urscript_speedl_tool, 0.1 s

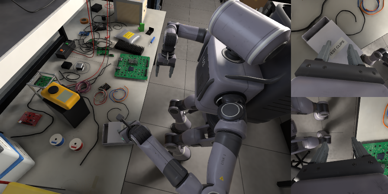R 152 634 603, -1 98 -20, -100 0 3, 70. L -54 699 284, -36 82 45, 76 -2 64, 50. Camera 1536, 6 82 56, 100 -7 0

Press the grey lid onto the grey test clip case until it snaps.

speedl(in_tool([0.000, 0.000, 0.000, 0.00, 0.00, 0.00]), a=5) # right
rq_move(66) # right
speedl(in_tool([-0.004, 0.000, 0.012, 0.00, 0.00, 0.00]), a=5) # left
rq_move(120) # left
